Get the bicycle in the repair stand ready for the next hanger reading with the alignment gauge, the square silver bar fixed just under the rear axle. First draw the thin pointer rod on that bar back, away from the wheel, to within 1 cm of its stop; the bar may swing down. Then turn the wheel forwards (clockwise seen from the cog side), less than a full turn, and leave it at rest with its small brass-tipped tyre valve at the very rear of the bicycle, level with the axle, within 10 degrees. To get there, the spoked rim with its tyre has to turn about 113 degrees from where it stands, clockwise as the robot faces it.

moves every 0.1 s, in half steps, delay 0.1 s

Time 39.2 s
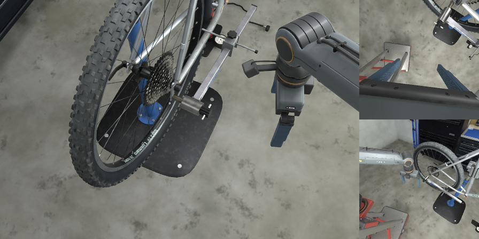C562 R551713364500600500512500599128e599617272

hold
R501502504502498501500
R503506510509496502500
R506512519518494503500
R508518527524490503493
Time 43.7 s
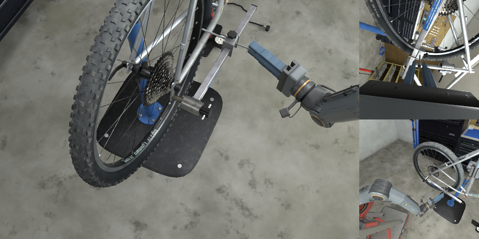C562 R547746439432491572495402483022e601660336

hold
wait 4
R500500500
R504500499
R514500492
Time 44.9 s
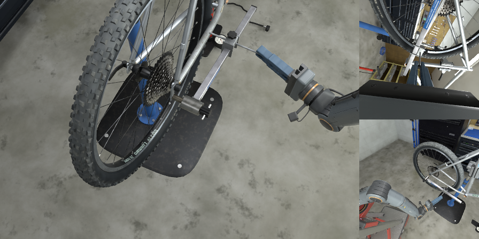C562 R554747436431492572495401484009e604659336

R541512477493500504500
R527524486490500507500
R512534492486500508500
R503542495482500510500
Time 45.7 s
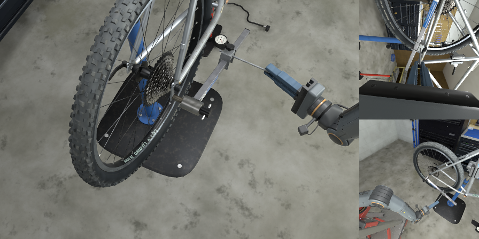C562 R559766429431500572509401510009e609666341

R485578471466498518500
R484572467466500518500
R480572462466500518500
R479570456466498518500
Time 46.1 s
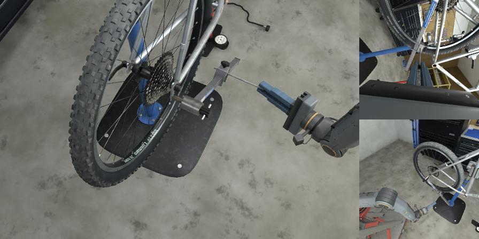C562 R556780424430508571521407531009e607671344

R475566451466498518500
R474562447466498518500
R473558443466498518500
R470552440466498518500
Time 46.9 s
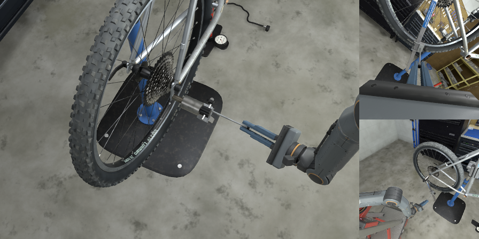C562 R542805400424522561542445572009e596683348

R463528425466498518500
R464520427468498518500
R468514432470498517500
R475508445477498513500
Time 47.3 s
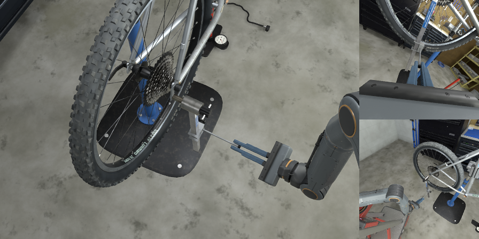C562 R534810386421526555547469583009e589685347

R484504461484498509500
R494500479
hold
hold
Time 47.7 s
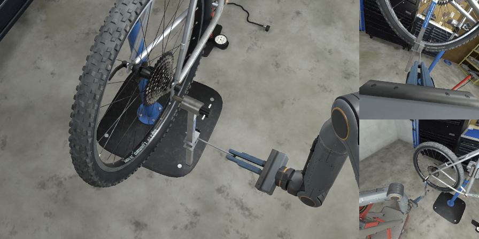C562 R531810381419527552547477585009e587685347

hold
R503498497500500500521
hold
hold
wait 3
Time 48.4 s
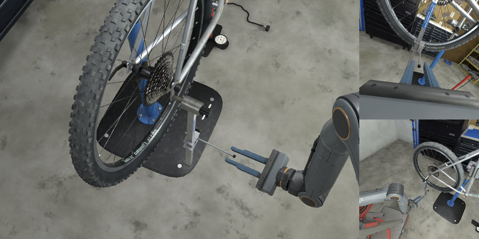C562 R532810381419527553548477585030e588685347

R499494496500500500533
R498480492
R490462482504496499521
R475444472512490497500
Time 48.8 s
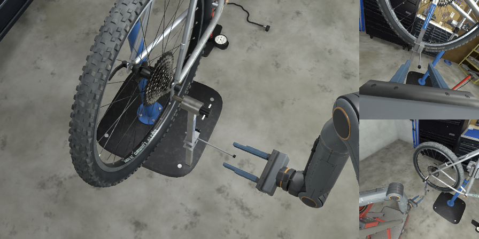C562 R531807380419527552547477585071e587681345

R454438464519486494510
R434442459521486494500
R419454459521486494507
R409462460521486494500
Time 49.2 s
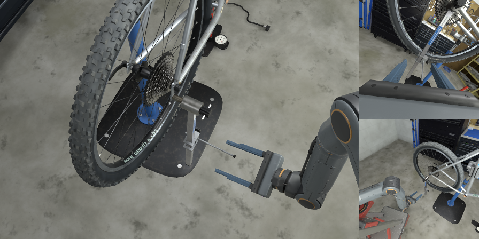C562 R520795372416524548538464585089e578671338

R404470466519486494508
R402478471517486495500
R401484475517488495500
R399488476519488494500
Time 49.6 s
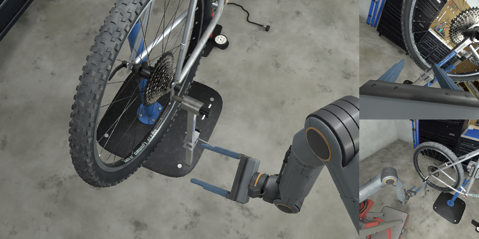C562 R500790365412521542528450582097e563668328

R400494479519488494500
R397498484519486494500
R401502490517488495500
R407504496517488495500
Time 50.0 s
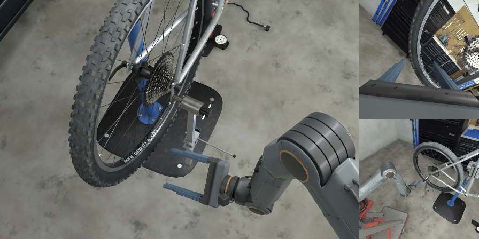C562 R478788361409519537518438577097e551670321

R425506501515488495500
R447506505513490496500
R470504505
R488502503503498497500
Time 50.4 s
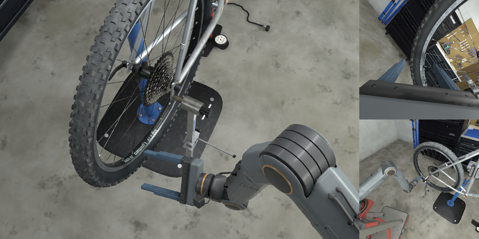C562 R463790362407518532511430570097e546674319

hold
R502498501500500500500
hold
R494502502
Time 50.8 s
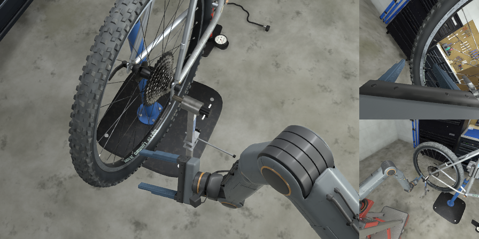C562 R463790362407519532510429570097e547673319

R483504505
R469506509
R458510512
R446512516
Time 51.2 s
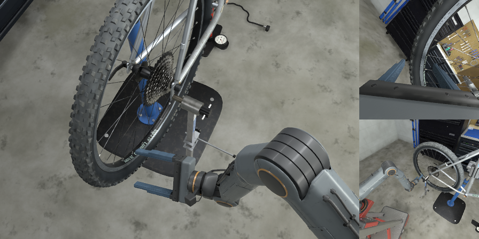C562 R457791364407519532510429570097e544676319

R445512518
R453510516500500500460
R464506511502500499460
R477504507502502499460
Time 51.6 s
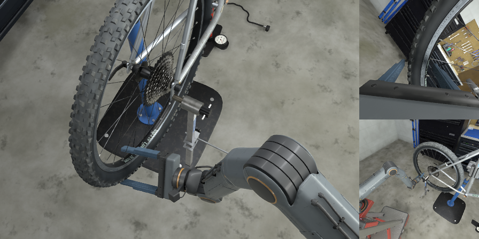C562 R447793367407519532510429570097e540681318

R490502503500502500500
R498500501500500500460
R499496504500500500490
R499496504498500501490
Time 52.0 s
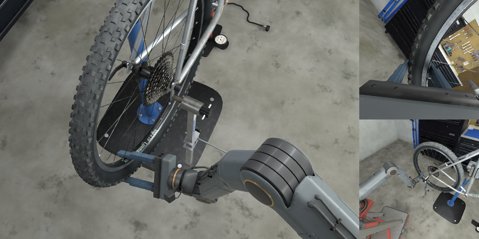C562 R446794367407519532509429569070e539682317

R499496504498500501490
hold
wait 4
R494488495495502504500
R489480484490502507500
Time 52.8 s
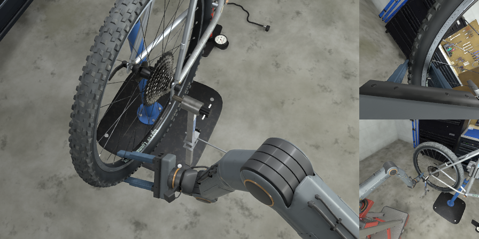C562 R446794367407520532509429569070e540681317

R481466472483502511500
R479452464477502513500
R474434455472500517500
R471422452468500518500
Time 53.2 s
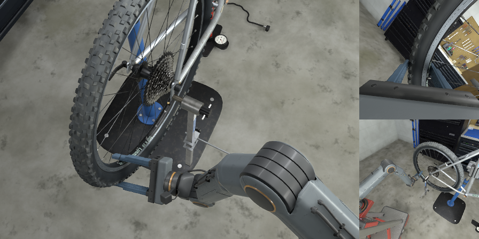C562 R442786361406517530514439578070e539677313

R474412454464500521500
R475406459464500521500
R479404464464500521500
R483400470464500519500
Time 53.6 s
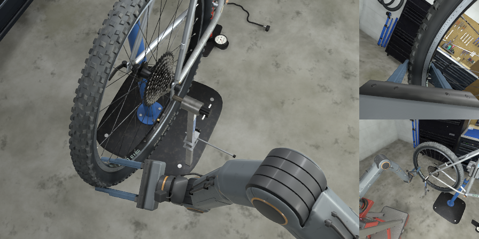C562 R436765350404509526522465591070e540663303

R487398477464500519500
R490396482464500521500
R495396489464500521500
R499396496464500519500
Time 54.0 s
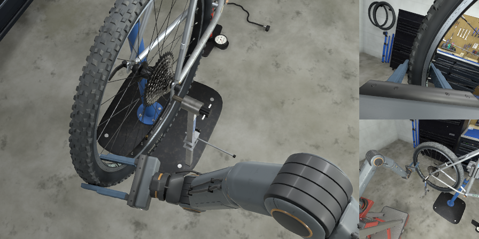C562 R434744346403502525525493597070e546651296

R503396503464500519500
R507394508463500521500
R511398516463500521500
R513398523464500519500
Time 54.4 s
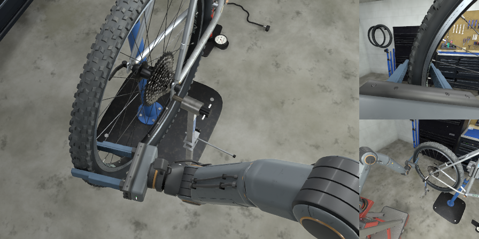C562 R434722348403494525524521595070e554641291

R517400528464500519500
R521404536464500521500
R525408541464500521500
R528412546464500521500
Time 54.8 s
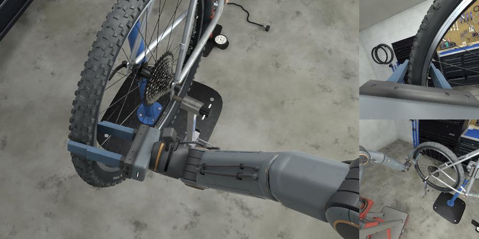C562 R438701355405487528519547586070e563634288

R530416554464500519500
R533420557464500519500
R537426562464500519500
R538432566464500521500
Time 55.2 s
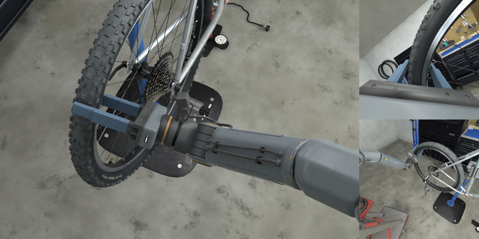C562 R445684366407482532511569572070e571630287

R538442564468500518500
R533454557473500516500
R526468545479500513500
R520480532484500509500
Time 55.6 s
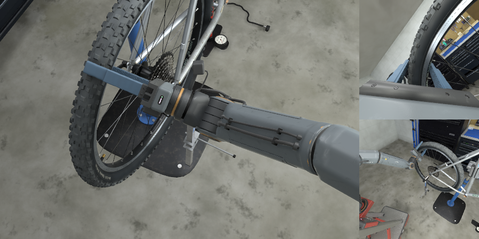C562 R452673378409478536502582557070e575628288

R512488519489500505500
R508494514493500504528
R508496512493500504500
R508496512493500504500
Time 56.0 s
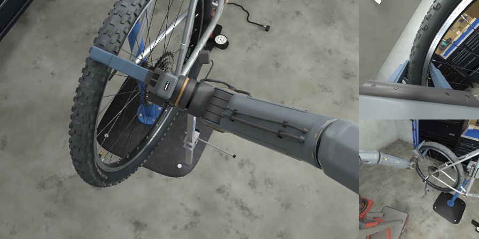C562 R454671382410477537500585552075e576628289

R507494510495500504500
R507492510495500504500
R507494510495500504500
R505494511494500502500
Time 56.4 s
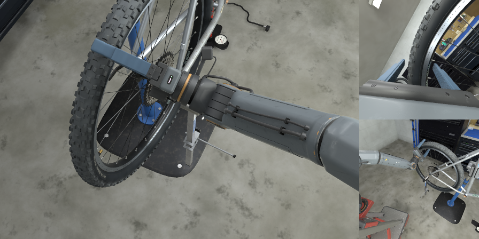C562 R455669384411476538497587549098e577628289

R504496507
hold
hold
hold
R517502495
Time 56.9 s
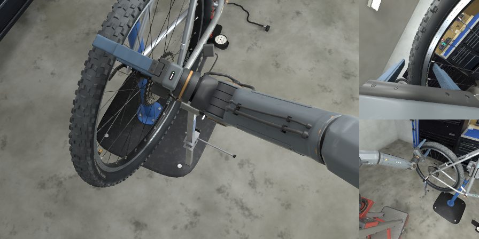C562 R456669385411477538497588547098e577628289

R538508489499500502500
R568514478
R584522467
R594524460
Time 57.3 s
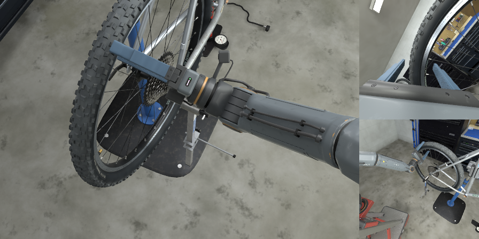C562 R469672380411476539496588547098e583625286

R590526459
R572518468
R550512479
R524506489
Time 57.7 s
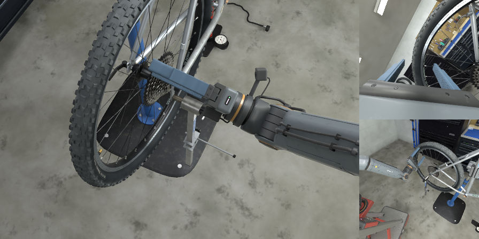C562 R484676374411476538496588547098e590621281

hold
hold
hold
R500500500
